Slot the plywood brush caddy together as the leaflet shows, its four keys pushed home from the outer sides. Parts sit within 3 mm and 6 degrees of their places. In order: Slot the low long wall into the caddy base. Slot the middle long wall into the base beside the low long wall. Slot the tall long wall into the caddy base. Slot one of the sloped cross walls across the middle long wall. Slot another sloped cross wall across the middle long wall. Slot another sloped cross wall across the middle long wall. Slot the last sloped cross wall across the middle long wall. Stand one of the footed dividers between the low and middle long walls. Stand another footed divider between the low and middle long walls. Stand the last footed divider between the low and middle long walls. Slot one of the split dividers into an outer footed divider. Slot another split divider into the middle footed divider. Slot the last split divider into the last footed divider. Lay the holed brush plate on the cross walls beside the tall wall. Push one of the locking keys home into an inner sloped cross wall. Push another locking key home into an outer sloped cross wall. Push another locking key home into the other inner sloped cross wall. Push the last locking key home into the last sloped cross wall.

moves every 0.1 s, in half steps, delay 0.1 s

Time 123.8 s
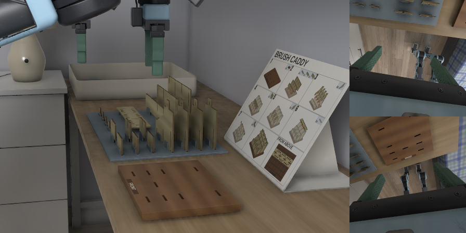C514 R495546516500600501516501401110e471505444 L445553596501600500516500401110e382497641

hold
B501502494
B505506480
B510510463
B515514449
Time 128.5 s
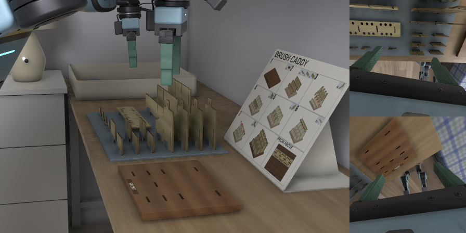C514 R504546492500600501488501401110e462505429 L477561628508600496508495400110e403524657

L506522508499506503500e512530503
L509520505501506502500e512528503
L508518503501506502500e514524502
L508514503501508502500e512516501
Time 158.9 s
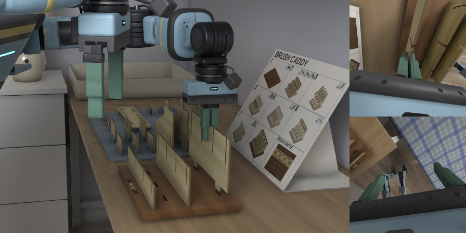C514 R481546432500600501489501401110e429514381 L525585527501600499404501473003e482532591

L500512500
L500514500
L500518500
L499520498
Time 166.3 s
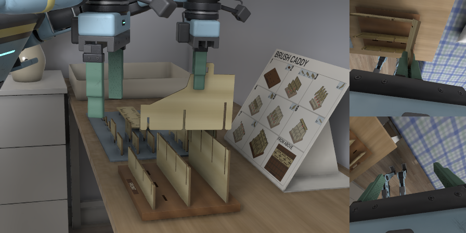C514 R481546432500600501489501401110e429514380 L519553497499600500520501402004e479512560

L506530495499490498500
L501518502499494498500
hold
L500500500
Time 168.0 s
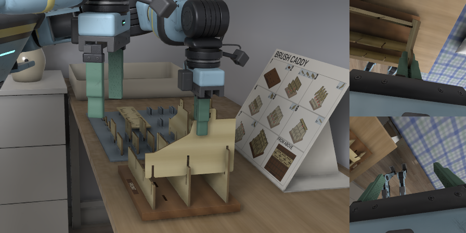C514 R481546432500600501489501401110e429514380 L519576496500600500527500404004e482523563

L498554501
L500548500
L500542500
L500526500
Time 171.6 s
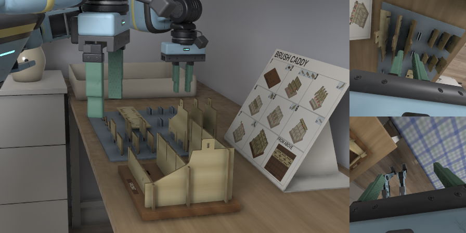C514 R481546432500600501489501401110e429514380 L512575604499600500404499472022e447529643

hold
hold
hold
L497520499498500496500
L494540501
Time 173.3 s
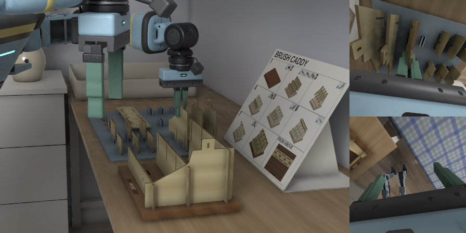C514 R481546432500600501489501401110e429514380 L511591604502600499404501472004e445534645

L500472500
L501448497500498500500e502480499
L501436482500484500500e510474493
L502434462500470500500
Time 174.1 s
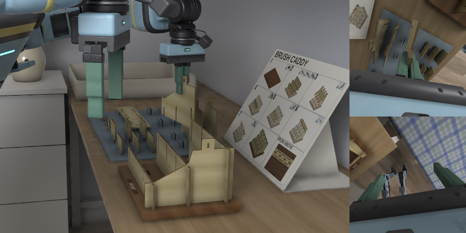C514 R482546432500600501489501401110e429514380 L511570589501600500416501446004e454526638

L505448416500462500500e542462454
L506452418498462501500
L504458419500462500500
L503464417500464500500
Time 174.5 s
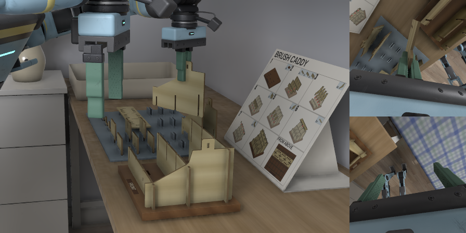C514 R481546432500600501489501401110e429514381 L512560574501600500432501427004e461520630

L505470416500464500500
L505478416500462500500e532470441
L503486417499462498500
L503494417499462498500
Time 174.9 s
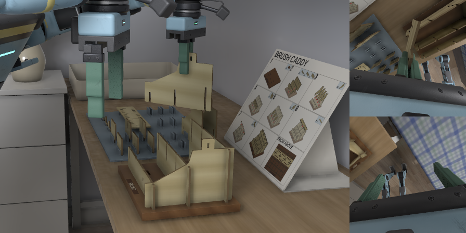C514 R481546432500600501489501401110e429514381 L512554555501600501455501411004e469514617

L504498419500462500500
L505498416498462501500
L503496417497464499500
L503494417499464498500e516482431
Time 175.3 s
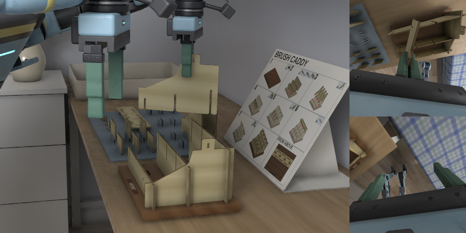C514 R482546432500600501489501401110e429514381 L513552535500600500486500401004e476511599

L504492419500462500500e514480425
L505494421500462500500e512488426
L504510437500468500500e509498443
L502528457499474498500
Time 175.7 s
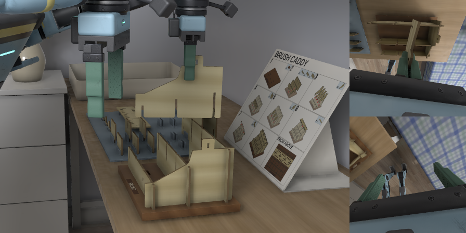C514 R481546432500600501489501401110e429514381 L514551517500600501514500401004e479508583

L501532478499480498500
L499530494500488500500
L500518500
hold
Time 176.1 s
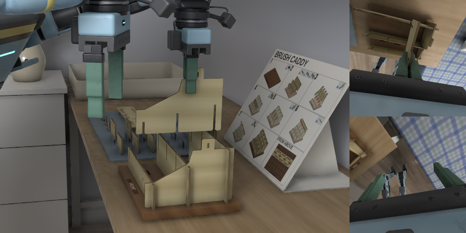C514 R481546432500600501489501401110e429514381 L514558513500600501526500404004e480511581

hold
hold
L502506504
L503512505499498498500
L501516506
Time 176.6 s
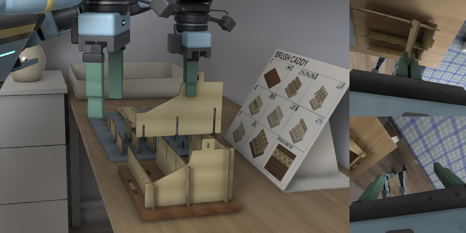C514 R481546432500600501489501401110e429514381 L514558514500600500526500404004e480511582

L499518503
L500528500
L500540500
L500548500
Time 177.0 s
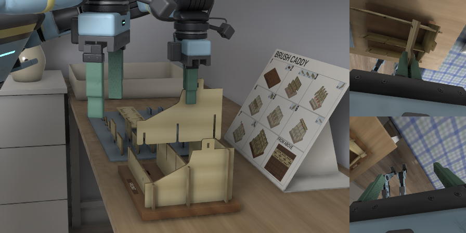C514 R481546432500600501489501401110e429514381 L514564514501600500527500404004e481514583

L500552500e505520502
L500552500e504516500
L500552500
L500552500
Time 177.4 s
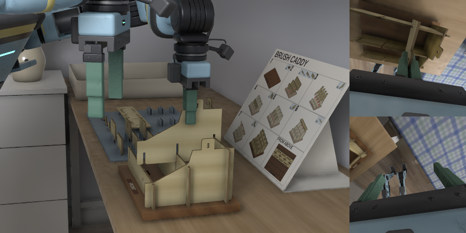C514 R481546432500600501489501401110e429514381 L514574514501600500527500404004e481518584

L500552500
L500550500
L500544500
L500524500
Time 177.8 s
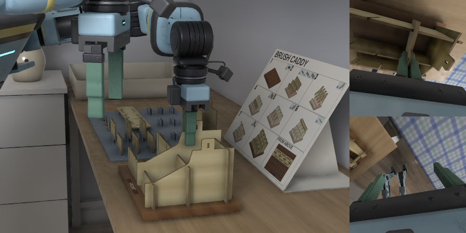C514 R481546432500600501489501401110e429514381 L514585514501600500527500404004e483524584

hold
L499502498
hold
L500502500500500500519
hold
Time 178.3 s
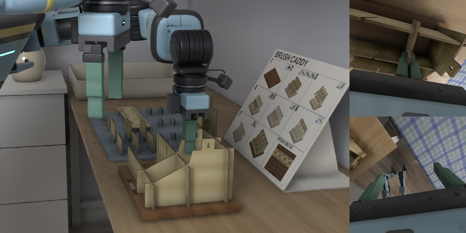C514 R481546432500600501489501401110e429514381 L514588514501600500527500404004e483525584

hold
hold
L500494500
L500472500
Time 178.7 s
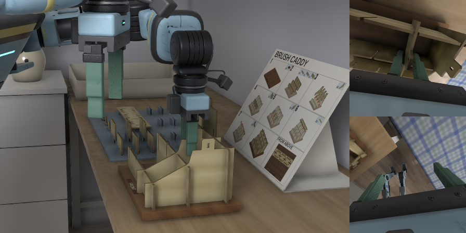C514 R481546432500600501489501401110e429514380 L514589514501600500527500404023e483525584

Re500500500 L500446500500502500500e496468500
L502426508500516500500e491460509
L501424522500530500500e491466518
L503446549501536502500e488480541
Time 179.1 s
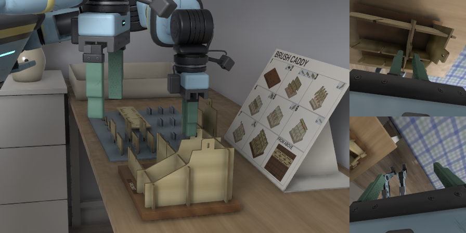C514 R481546432500600501489501401110e429514381 L514574516501600500516500401023e481518586

L504474575501540502500e484492565
L506494590500540500500e482504575
L506498594500538500500e478508576
L504500595501538502500e475508574
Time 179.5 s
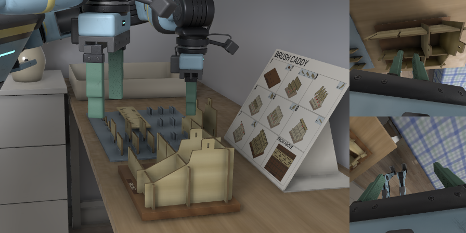C514 R481546432500600501489501401110e429514380 L515571532501600500490500401023e479518597

L505500592501538502500e472508568
L506502594501538502500e469514567
L506500594500538500500e468514564
L504500595500540500500e464510561
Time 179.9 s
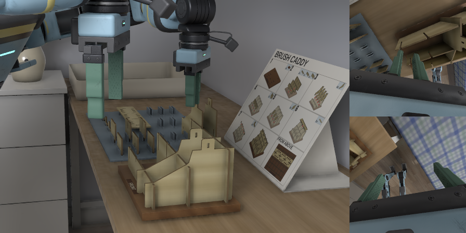C514 R481546432500600501489501401110e429514380 L517571552501600500462500407023e473520613

L504500593501540502500e461508558
L506500594501538502500e461510553
L506500594500538500500e463512548
L505500592500538500500e463510544
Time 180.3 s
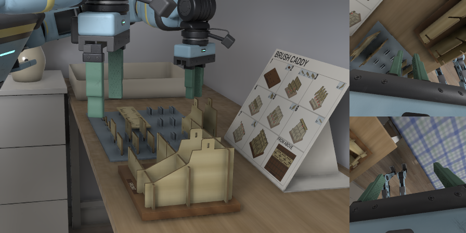C514 R481546432500600501489501401110e429514380 L518571573501600500437500422023e465522626

L505500592500538500500e465508538
L504500595501540502500
L504500593501540502500
L505506586500538500500
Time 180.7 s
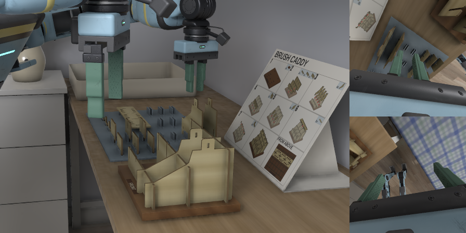C514 R481546432500600501489501401110e429514380 L520571596500600499415500447023e455525636

L505512573500538500500
L503524545500534500500
L502530519502528499500
L500520504502516499500
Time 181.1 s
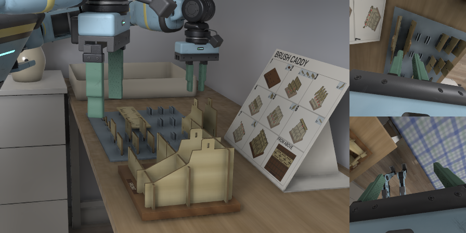C514 R481546432500600501489501401110e429514380 L521575606500600499405500468023e452527639

hold
L500500500
hold
L500504500
L498520501
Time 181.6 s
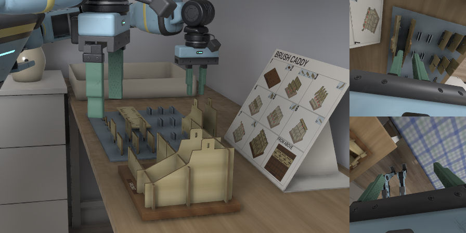C514 R481546432500600501489501401110e429514380 L521576606500600500404500472023e452528640

L498538501499500498500e494508507
L498546501e494506507
L498548501
L500546500
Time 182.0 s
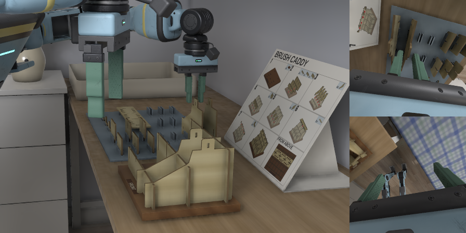C514 R481546432500600501489501401110e429514380 L520584607501600500404501473023e451531641

L500540500
L500524500
L500508500
hold
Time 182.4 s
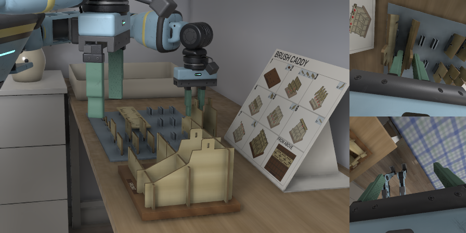C514 R481546432500600501489501401110e429514380 L520591607501600500404501472023e451532641

L500500500500500500478
hold
hold
hold
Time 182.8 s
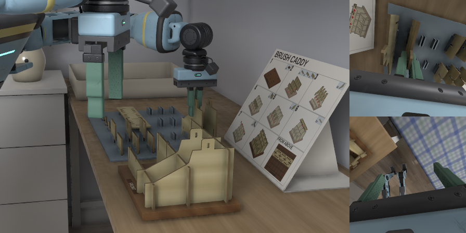C514 R481546432500600501489501401110e429514380 L520591607501600500404501472004e451533641

L500496500
L500472500
L501448497500496500500
L500440485500484500500
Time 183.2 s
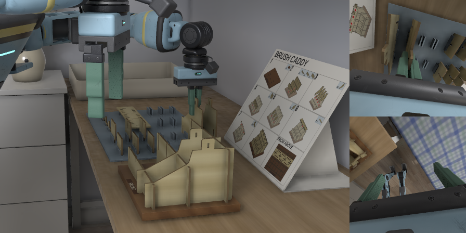C514 R482546432500600501489501401110e429514380 L521587607501600500404501472004e451531641

L496444469500470500500
L494450450500464500500
L491458438500462500500e518478483
L490458432500462500500e521476479
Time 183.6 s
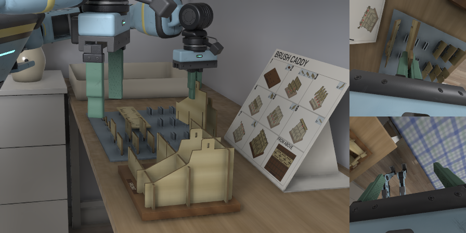C514 R481546432500600501489501401110e429514380 L519576599501600500412501452004e454527638

L491458429500462500500e527472472
L492458431501462502500
L490456432501462502500
L490456432500464500500
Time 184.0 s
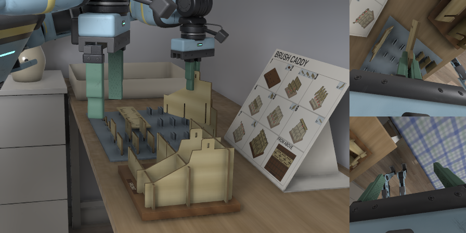C514 R481546432500600501489501401110e429514381 L517567583501600500430501429004e459521632

L492458431500464500500
L492460431500462500500
L492464431500462500500
L489470430498462501500e522472461
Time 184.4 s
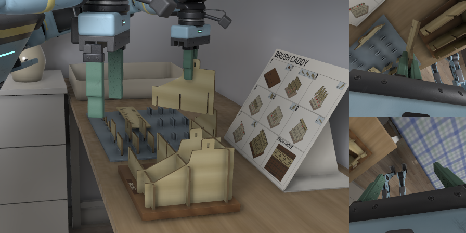C514 R481546432500600501489501401110e429514381 L515558569501600501453501412004e465516623

L490476432500462500500e519470460
L492480431500462500500
L492484431500462500500
L490486432500462500500
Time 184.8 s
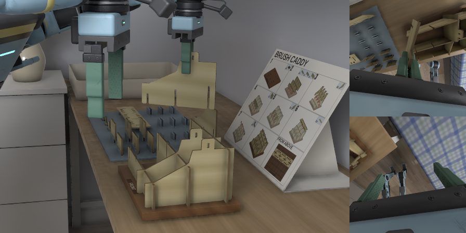C514 R481546432500600501489501401110e429514381 L513553555500600500476500403004e469512616

L490490432500462500500
L489492430499464498500e516480453
L491498434499464498500e514482454
L493512448500466500500e512492464
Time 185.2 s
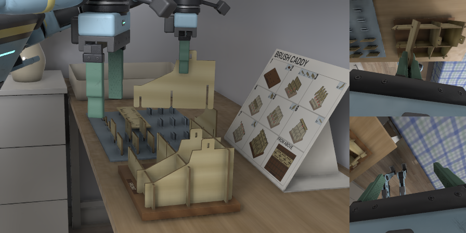C514 R481546432500600501489501401110e429514381 L511551540500600500504500400004e473508606

L497528464498472501500
L498532481498482501500
L497530495500490500500
L498518501500494500500
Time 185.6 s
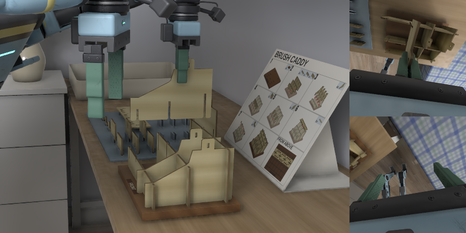C514 R481546432500600501489501401110e429514380 L509555532500600500525500403004e475508600

L500506500
hold
L500500500
hold
L499506503501502497500
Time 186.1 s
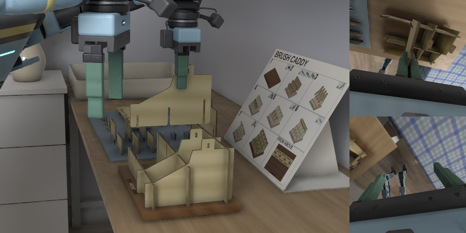C514 R481546432500600501489501401110e429514380 L509558532500600500527500404004e475509600

L498514505
L498518505
L499520503
L500530500
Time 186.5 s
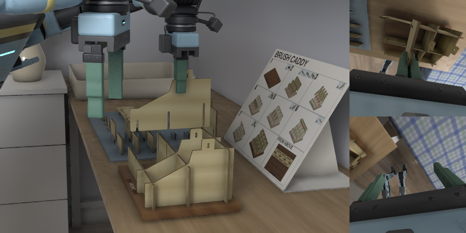C514 R481546432500600501489501401110e429514380 L509561533501600500526500404004e475510601

L500540500
L500548500e504514503
L500552500
L500552500
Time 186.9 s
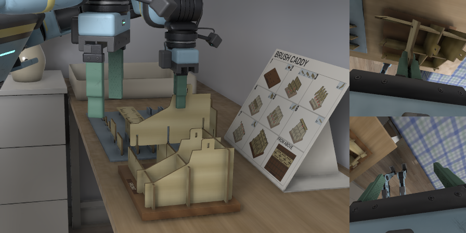C514 R481546432500600501489501401110e429514380 L509570533501600500526500404004e476514602

L498552501
L500552500
L500552500
L500548500
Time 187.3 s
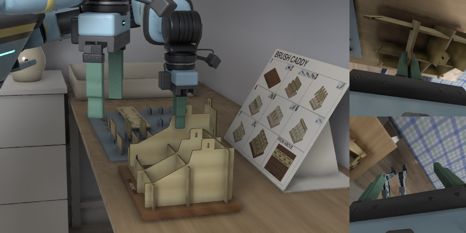C514 R481546432500600501489501401110e429514380 L509581533501600500527500404004e477519602

L500544500
L500526500
hold
hold
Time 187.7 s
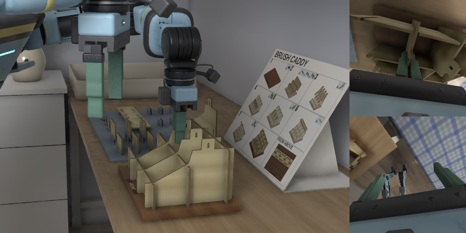C514 R481546432500600501489501401110e429514380 L509588533501600500527500404004e478524602

L500502500500500500519
hold
L500502500
hold
L500484500
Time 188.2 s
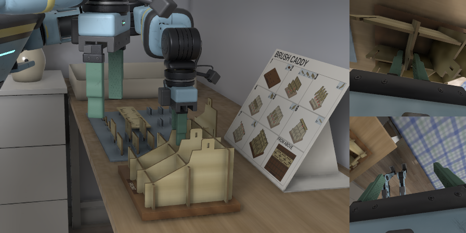C514 R481546432500600501489501401110e429514380 L509589533501600500527500404023e478524602

L500458500e494470501
L502434504500508500500
L503422512500524500500
L509432529500534500500
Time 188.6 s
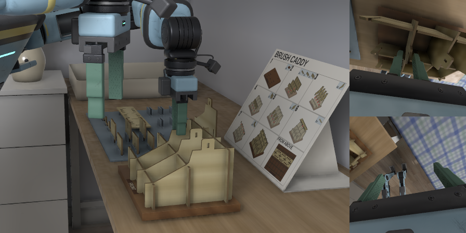C514 R481546432500600501489501401110e429515381 L509581533501600500524500403023e477519602

L513460551500538500500
L519484569501538502500
L522496576501538502500
L521500578500538500500e477508546
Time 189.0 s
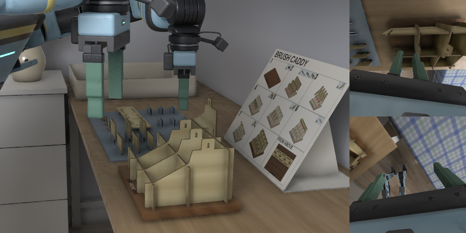C514 R481546432500600501489501401110e429515381 L513571545501600500494500400023e473518612

L521500578500540500500e475504545
L521500578500540500500
L521502578501538502500
L521500578501538502500
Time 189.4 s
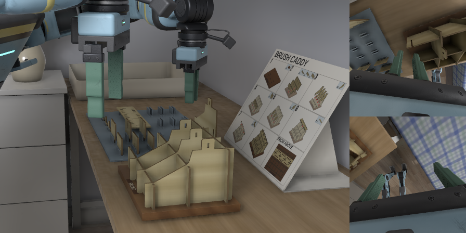C514 R481546432500600501489501401110e429514380 L517571562501600500465500406023e467520622

L521500578500538500500
L520500577500538500500
L521500578500540500500e477500526
L521500578500540500500e480500523
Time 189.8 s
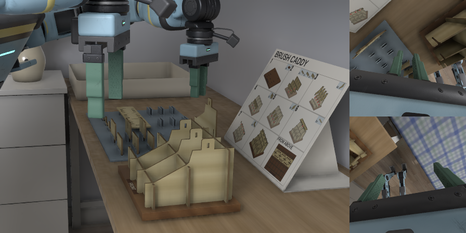C514 R481546432500600501489501401110e429514380 L522571577500600500443500418023e464522627

L521498578500538500500
L520500577500538500500
L521500578502540499500
L521502574503540501500
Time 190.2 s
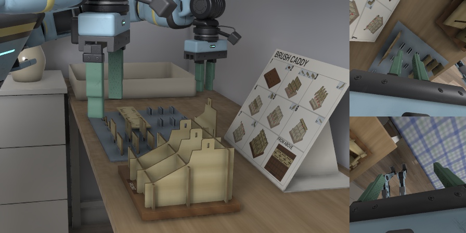C514 R481546432500600501489501401110e429514380 L526571594500600499421500438023e460523632

L518508567501538502500
L514518549500536500500
L508528527500532500500
L502526510500522500500
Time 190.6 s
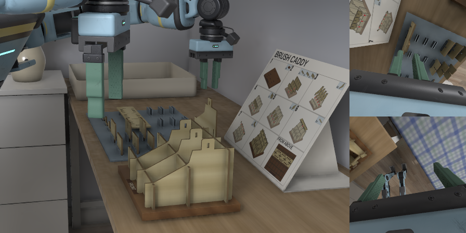C514 R481546432500600501489501401110e429514380 L531573609500600500406500466023e459526633

L501514502
hold
hold
hold
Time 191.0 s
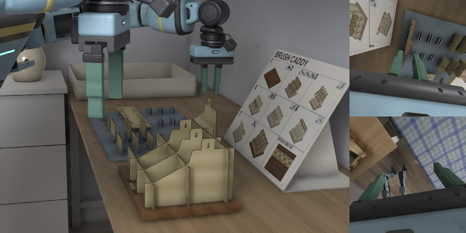C514 R481546432500600501489501401110e429514380 L531576609500600500404500472023e459527634

L496520500501500497500e492500506
L493540499500502496500
L494548501
L498548501
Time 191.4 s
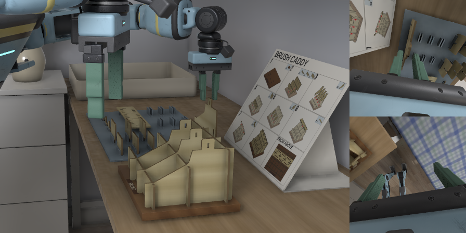C514 R481546432500600501489501401110e429514380 L530582609502600500404501473023e457528635

L500546500
L502542499
L500526500
hold
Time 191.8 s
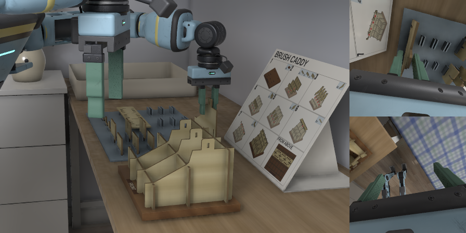C514 R481546432500600501489501401110e429514380 L530591609501600500404501473023e457532635

hold
L500500500500500500478
hold
L500500500
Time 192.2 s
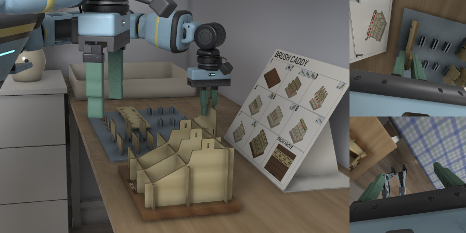C514 R481546432500600501489501401110e429514380 L530591609502600500404502473007e457532635

hold
L500494500
L500472500
L499450498500496500500
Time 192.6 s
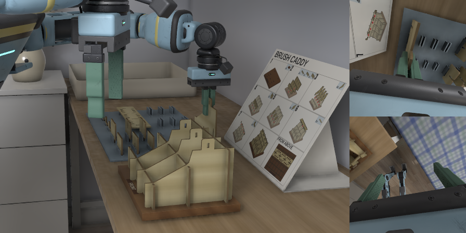C514 R481546432500600501489501401110e429514380 L530590609501600500404501473004e457532635

Re500500500 L496444486500484500500e499474498
L490450474500470500500
L484460461500464500500
L480468452500462500500
